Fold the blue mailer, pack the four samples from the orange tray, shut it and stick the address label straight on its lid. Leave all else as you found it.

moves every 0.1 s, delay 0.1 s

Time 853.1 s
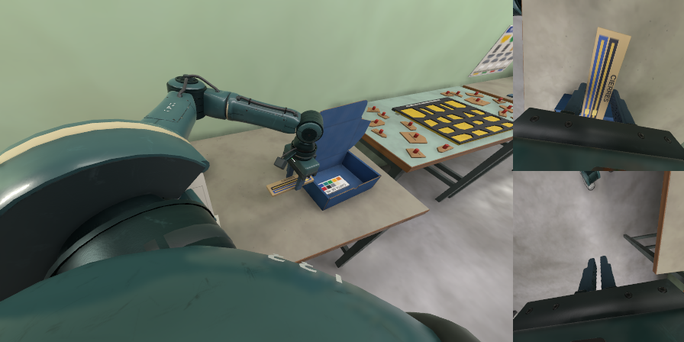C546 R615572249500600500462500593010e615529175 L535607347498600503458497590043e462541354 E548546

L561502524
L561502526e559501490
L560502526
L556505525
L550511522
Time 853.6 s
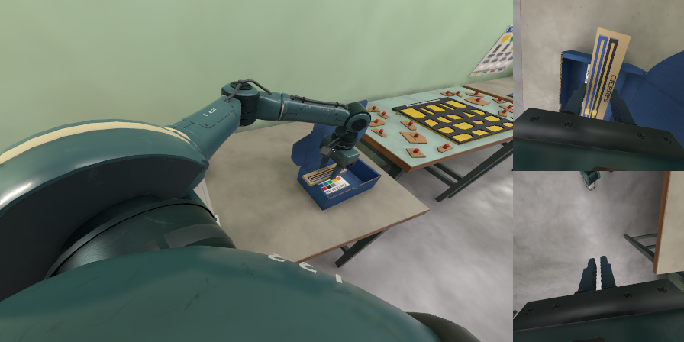C546 R615572249500600500462500593010e615529175 L563607358498600502458497590043e487542350 E548546

L533523515
L516534508
L504540505
L500540503
L499532502e507512491
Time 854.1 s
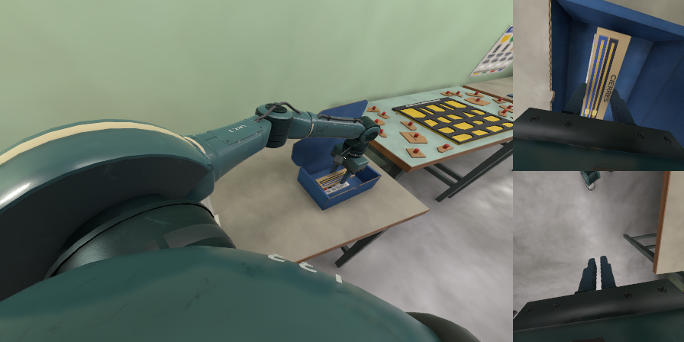C546 R615572249500600500462500593010e615529175 L575622363499600503458497591043e506550340 E548546

L499522501500500500511e506508492
L500510501
hold
hold
hold
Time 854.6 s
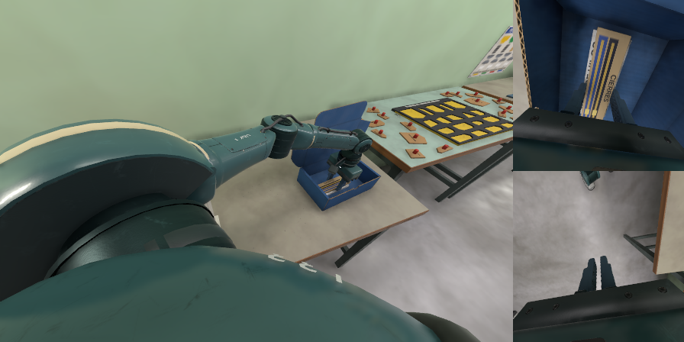C546 R615573249500600500462500593010e615530175 L575631363499600503458497591044e508555336 E548546

L499500500
L499498500
L500481500
L500461501
L500448501
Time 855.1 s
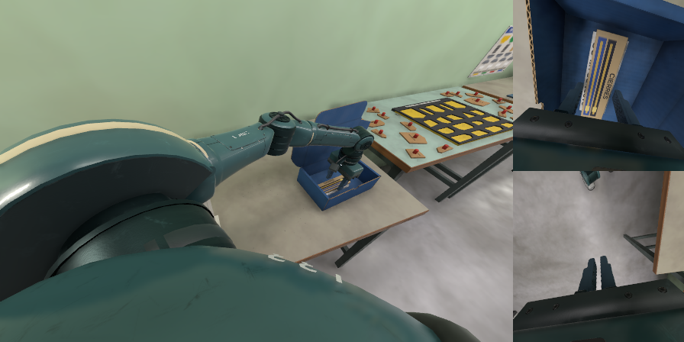C546 R615573249500600500462500593010e615530175 L575626363499600503458497591054e507554337 E548546

L500450500
L500468500
L500487500
hold
hold
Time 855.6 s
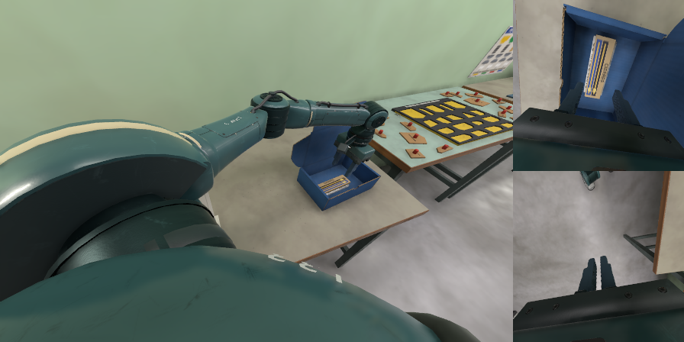C546 R615573249500600500462500593010e615530175 L575609363499600503458497591054e503545342 E548546

L482500492500499500500e478497513
L462499484e456493525
L449499480500498500500e444494526
L442499477500497500500
L437498474500497500500
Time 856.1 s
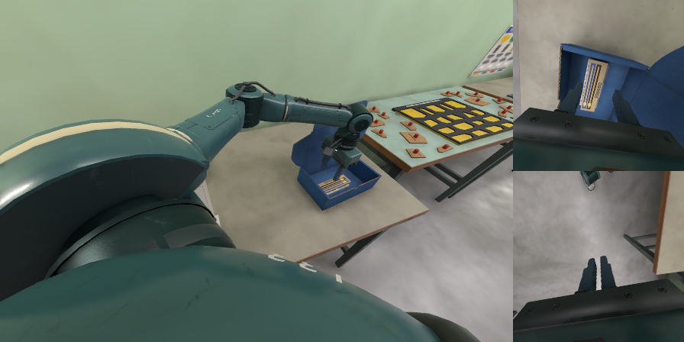C546 R615572249500600500462500593010e615530175 L560608357499600504456496590054e489543349 E548546

L433498472499497500500
L433498474499497501500
L431498479499495501500e436493500
L431499486500492500500
L430499498500488500500
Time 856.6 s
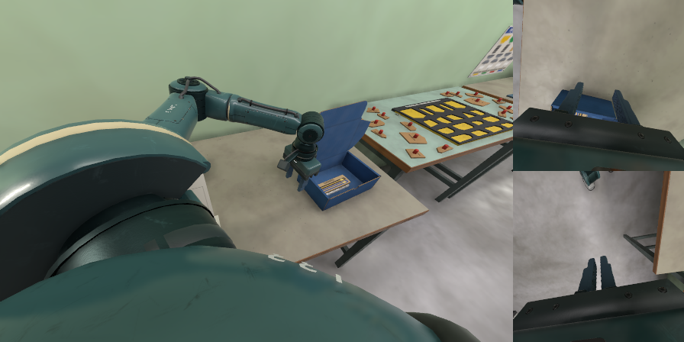C546 R615573249500600500462500593010e615530175 L525607345499600504449496586054e456541354 E548546

L431499510500484500497
L433499523500480500500
L436500530500478500496
L437500532500476500500
L436500531501475500493
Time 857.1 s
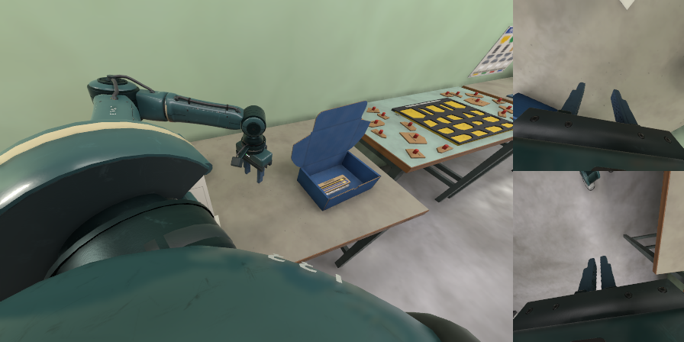C546 R615573249500600500462500593010e615530175 L491607354499600504424497565048e422537343 E548546

L434499527501473500500
L433498522502471500491e461491461
L431498517502469499500e463493456
L431499514502469499493
L431499513503471500500
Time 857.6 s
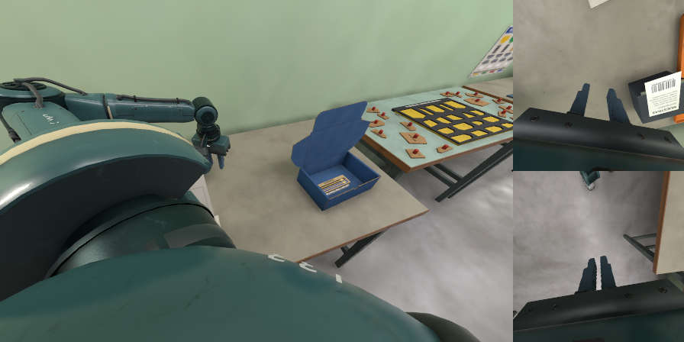C546 R615573249500600500462500593010e615530175 L453606366498600506401498514026e397532318 E548546

L431500515506473501497
L433501517508476502500e485496468
L433502519510479502500e488499471
L435503521513483503500e491499475
L435504523515485505500e493499479
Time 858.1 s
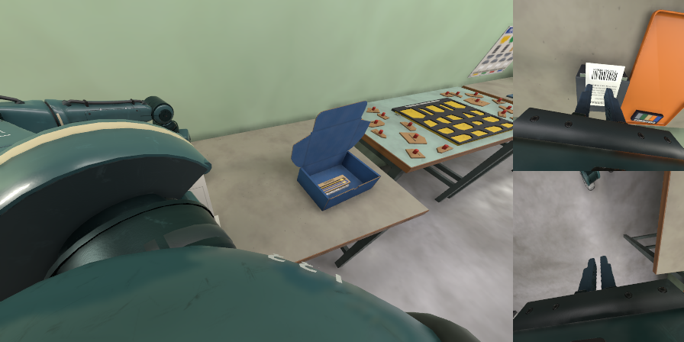C546 R615573249500600500462500593010e615530175 L421607374493598516403497475023e390529304 E548546

L436504523515486506500e495503485
L437504524515487505500
L436505524515487505500
L438507523514488505500
L445511521510492504500e501511505
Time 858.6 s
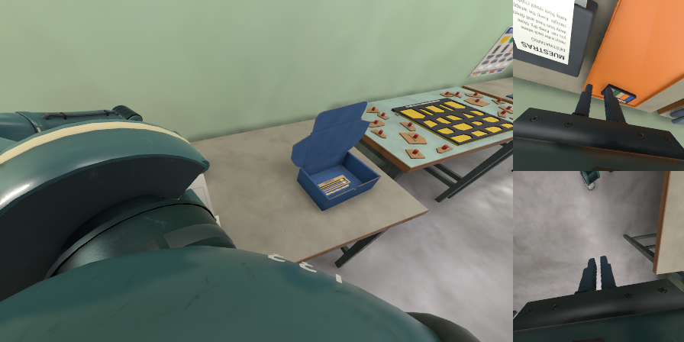C546 R615573249500600500462500593010e615530175 L384610387476589539414499449023e387531297 E548546

Re500500500 L452515520507495503500e503514511
Re500499499 L458519518e505515517
L462522517e508515522
L464524517500500500500e511519525
L468520516
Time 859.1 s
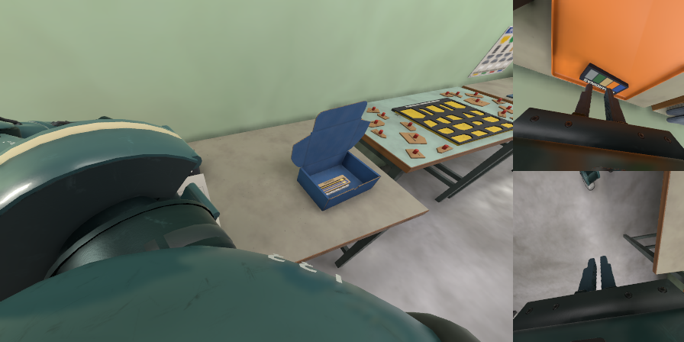C546 R615573249500600500462500593010e615530175 L361620395472586543417500445023e390540306 E548546

L482511510
hold
hold
hold
hold
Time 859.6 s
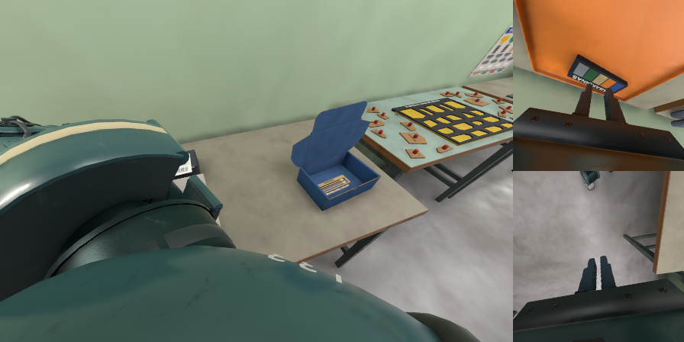C546 R615573249500600500462500593010e615530175 L356623398472586543417500445023e392543310 E548546

L499505502
L498510504
L497512505
L497512505
L497511504
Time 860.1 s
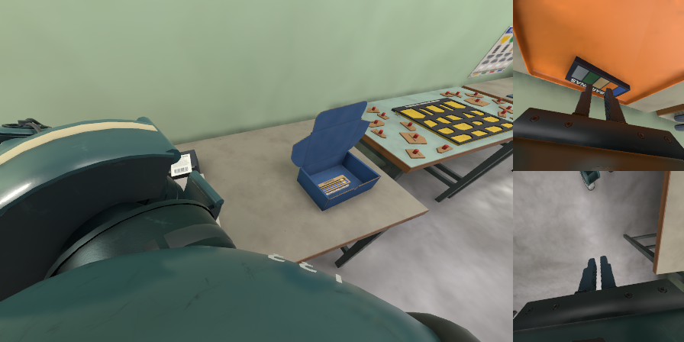C546 R615573249500600500462500593010e615530175 L355627399472586543417500445023e394545312 E548546

L498511503
L500507499e501510497
L503504493
L504504490
L504504489
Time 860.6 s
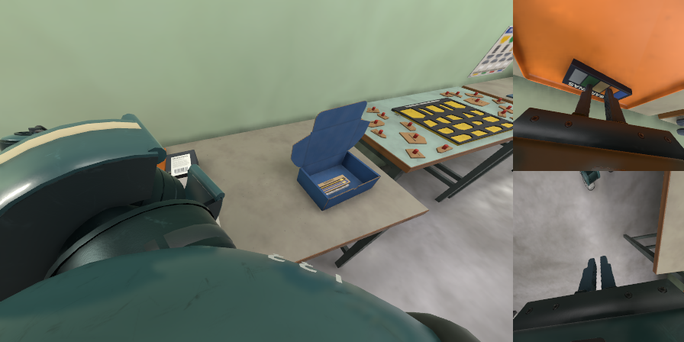C546 R615573249500600500462500593010e615530175 L355629399471585544416500445023e395550313 E548546

L504504489
L504504489
L504504489
L504503489
L504503489
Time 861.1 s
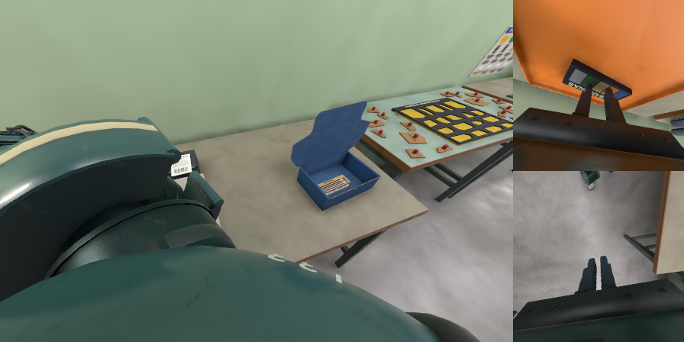C546 R615573249500600500462500593010e615530175 L357629395471585544416500445023e392547308 E548546

L504503490
L503503493
hold
hold
L504503492498500499500
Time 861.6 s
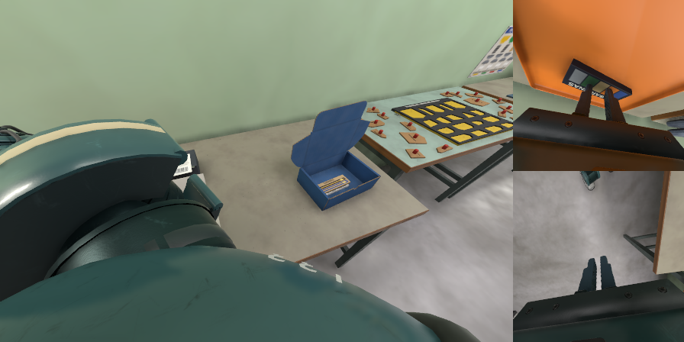C546 R615573249500600500462500593010e615530175 L359629392471585544416500445023e391545305 E548546

L507503485496500497500
L509503481494500497500
L510503481494500497500
L510503482495500497500
L510503482495500496500
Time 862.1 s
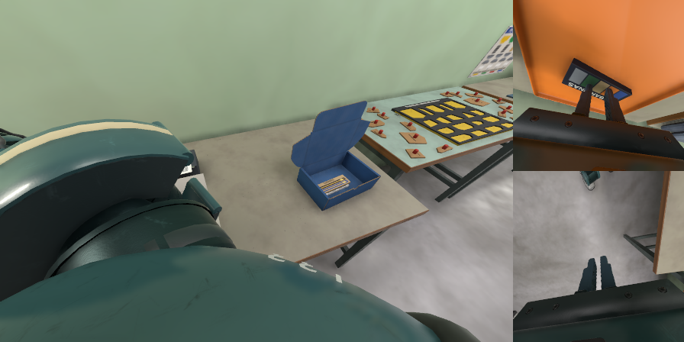C546 R615573249500600500462500593010e615530175 L363629385475589538416500445023e389542301 E548546

L510503482494500496500
L509503481494500497500
L509502482495500497500
L509501483495500497505
L506493490496504498500
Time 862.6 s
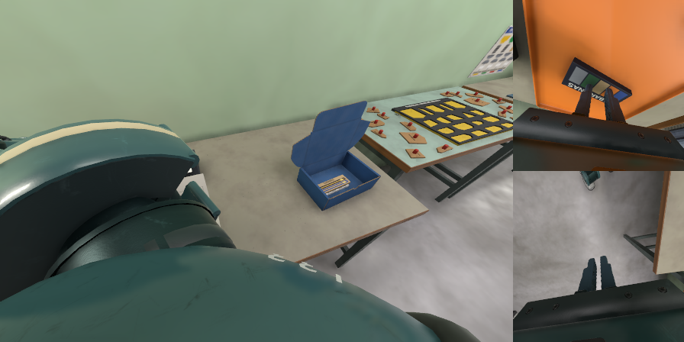C546 R615573249500600500462500593010e615530175 L368630377480593531416500445023e387539296 E548546

L503484496496510500507
L501483500496518501500
L501489502494527502509
L500493502493536503500
L501494503492542503510e501509504
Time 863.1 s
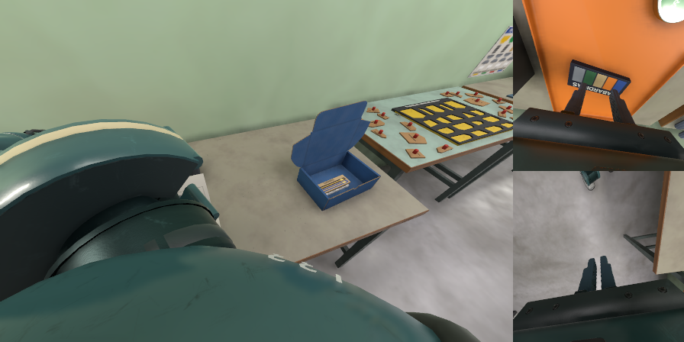C546 R615573249500600500462500593010e615529175 L369624375488595527404495473043e387537294 E548546

L500494501491545504500
L501495502491545504510
L500495501491545504500
L500495501491546503509
L499495500491545503500
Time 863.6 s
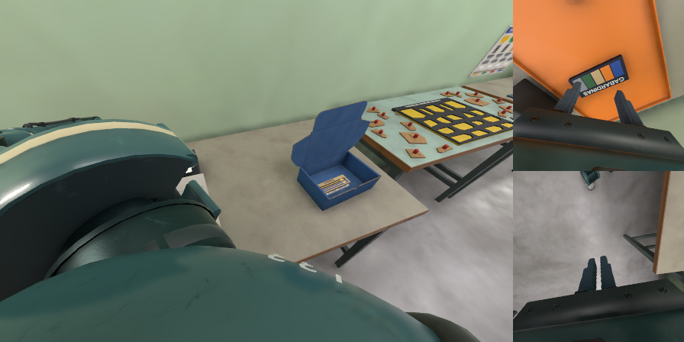C546 R615573249500600500462500593010e615529175 L369621376500599517415491551066e388540298 E548546

L499495500491546504510
L498495500492545504500
L498495501492542504500
L499497500495527502500
L500499500498511501500
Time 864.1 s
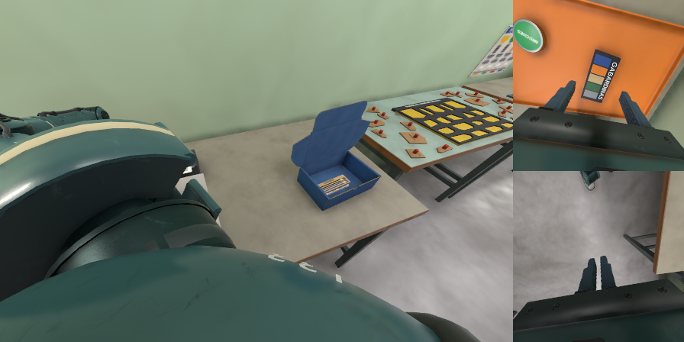C546 R615573249500600500462500593010e615529175 L369618376500600501476499597080e391540307 E548546

hold
hold
L500514501500501500493
L500527502500502500492
L500529502500502500500
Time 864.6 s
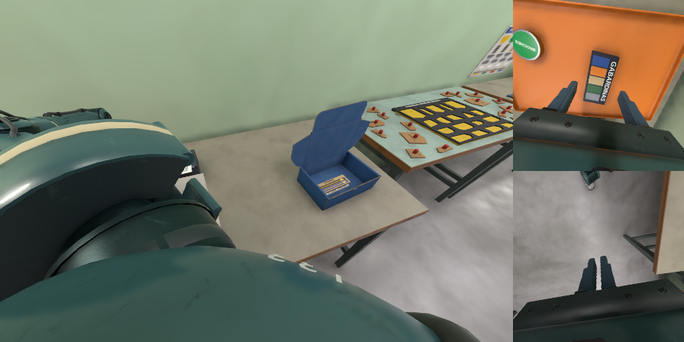C546 R615573249500600500462500593010e615529175 L369622376500600500481500598072e392540309 E548546

L500523501500502500500
L500519500
L500516500
L500510500
L500504500
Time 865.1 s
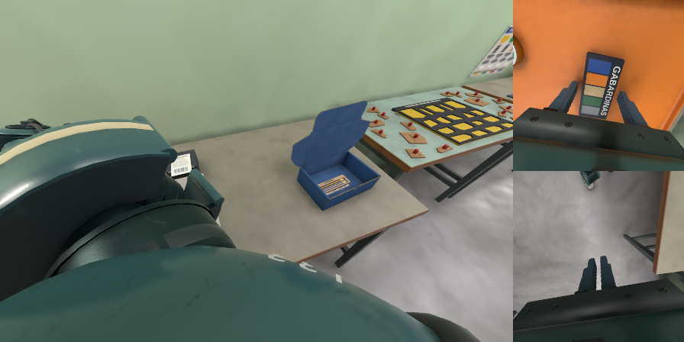C546 R615573249500600500462500593010e615529175 L369633376500600500483500598072e395546313 E548546

hold
L500500500500500500488
hold
hold
hold
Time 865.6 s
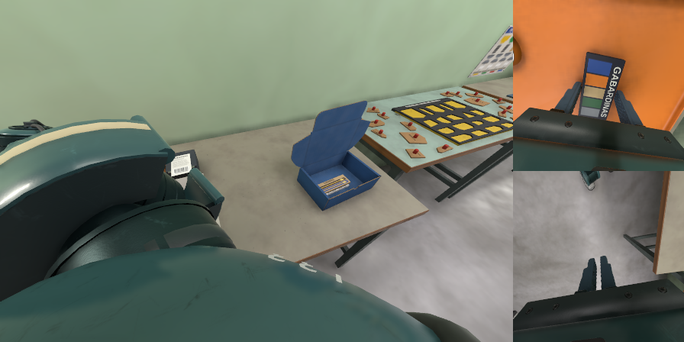C546 R615573249500600500462500593010e615529175 L369633376500600500483500598060e395547313 E548546

L500500500500500500488
hold
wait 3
L500500500500500500490
L500498500
L502490498
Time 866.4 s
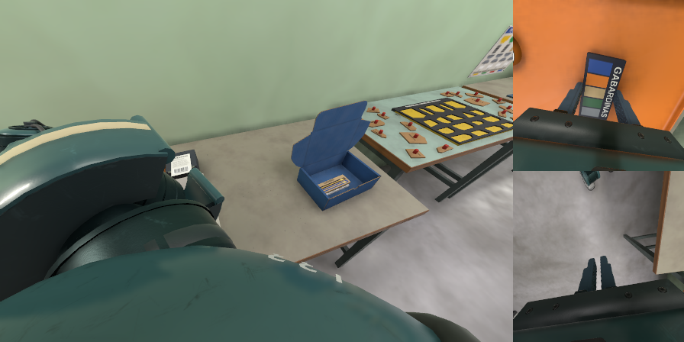C546 R615573249500600500462500593010e615529175 L369633376500600500483500599055e395547313 E548546

L504480496
L505474495
L505474496
L503484497
L501494499
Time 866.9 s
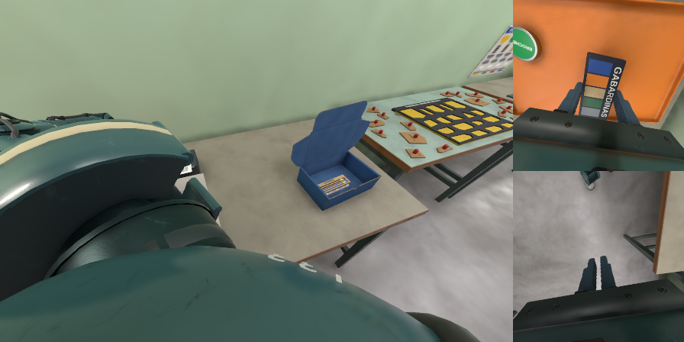C546 R615573249500600500462500593010e615529175 L371622375500600500483500599055e391540307 E548546

hold
hold
L517488496
L534475493
L542468491
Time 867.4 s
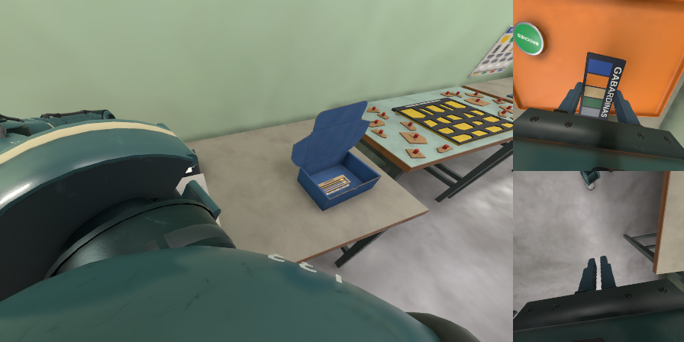C546 R615573249500600500462500593010e615529175 L377617373500600500483500599055e390537303 E548546

L544470490
L550477489500499500500
L559485486500498500500e497492489
L566492484499497500500e499496496
L569498484499497499500e501499504
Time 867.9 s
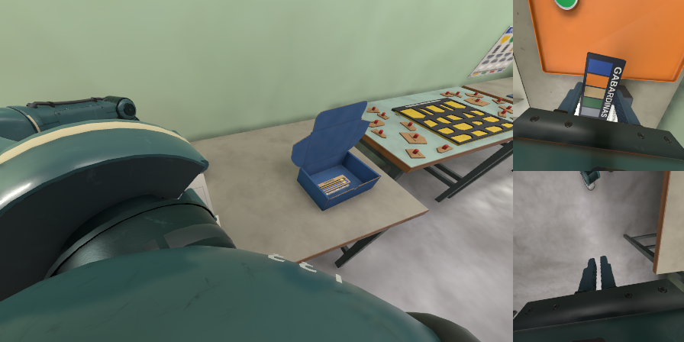C546 R615573249500600500462500593010e615530175 L402607368499600501481499598055e387531297 E548546

L570500485499497499500e504498513
L571501486500496499500e506501519
L571500488500496500500e510502528
L572500492500496500500e514505536
L571500497499496499500
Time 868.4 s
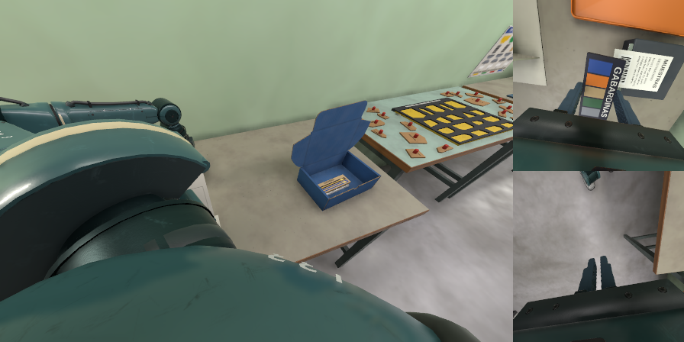C546 R615572249500600500462500593010e615529175 L438607361499600500475499597055e390531305 E548546

L572501500499495499500
L571500499500495500500
L572500494500495500500
L569500486500496500500
L568500480500496499500
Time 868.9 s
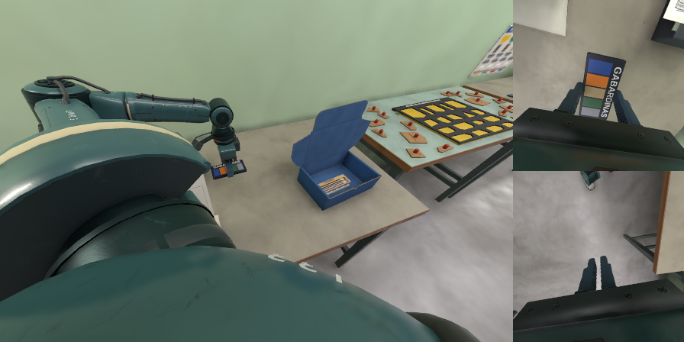C546 R615572249500600500462500593010e615529175 L479606358499600500466500594055e410535334 E548546

L565500472500496499500e548504537
L564500468500496499500e554503533
L564499472501496500500e560503530
L565500478500497500500e566506525
L568500491500498499500e568504519
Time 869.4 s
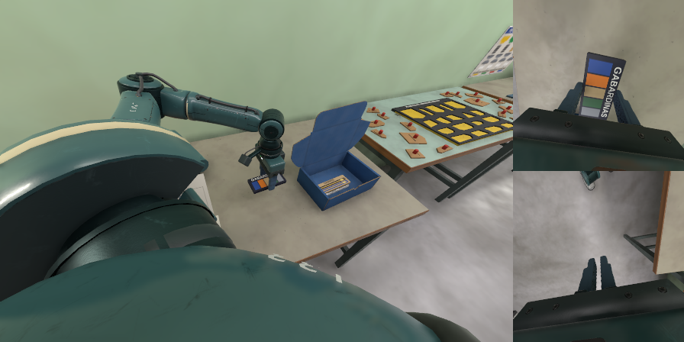C546 R615573249500600500462500593010e615530175 L510607345499600500460499592055e433537349 E548546

L567501502500498499500
L565501514
L563501521
L562501525
L562501526e561503490
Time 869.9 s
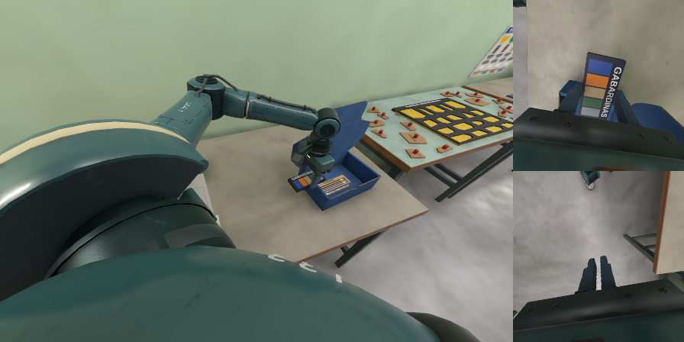C546 R615573249500600500462500593010e615529175 L544608350499600500458500591055e467540354 E548546

L561502527e561502485
L558504525500499499500e559505479
L544515520e550511479
L528527513
L513537509
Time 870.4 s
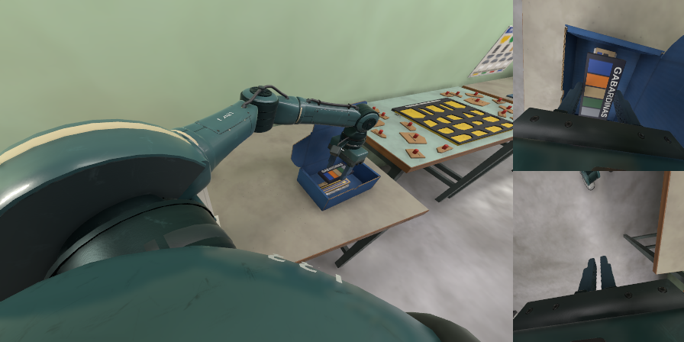C546 R615572249500600500462500593010e615529175 L572613361500600499457501590055e500544344 E548546

L504539505
L499533503
L498523502501500500511
L499511501
hold
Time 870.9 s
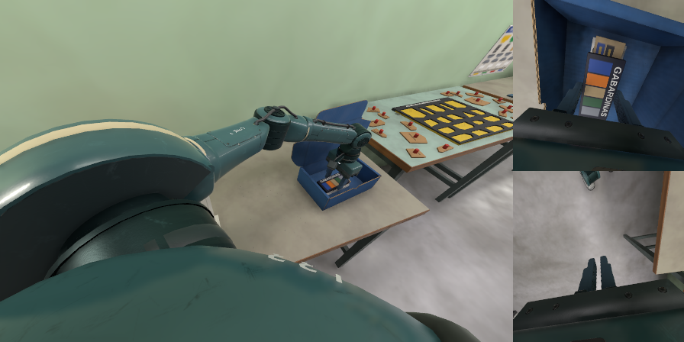C546 R615572249500600500462500593010e615529175 L573627362500600500457500590061e504552340 E548546

hold
L500498501
L500483501
L500466500
L500455500e492476510
L500457500e494476507
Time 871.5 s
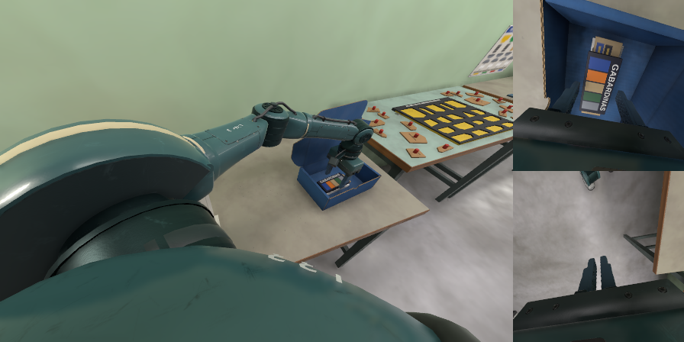C546 R615572249500600500462500593010e615529175 L573618362500600500457500590066e502546343 E548546

L500471500e497483504
L500489500
hold
L500500500
hold
